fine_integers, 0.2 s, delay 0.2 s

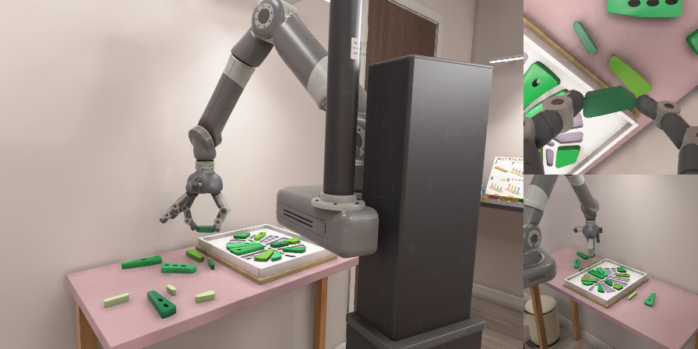R 516 240 968, 1 1 -100, 57 82 1, 55, tips 0 -40 176, 30 126 155, 0 37 178, -30 125 157. Base. Camera -535 515 1259, 91 -41 -12, -41 -91 1
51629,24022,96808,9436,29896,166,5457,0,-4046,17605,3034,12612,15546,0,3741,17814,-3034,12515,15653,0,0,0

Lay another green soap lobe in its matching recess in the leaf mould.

51265,20208,96887,19781,24323,18,4002,0,-3537,17506,3034,12616,15540,0,2851,17642,-3034,12840,15316,2,3,-3
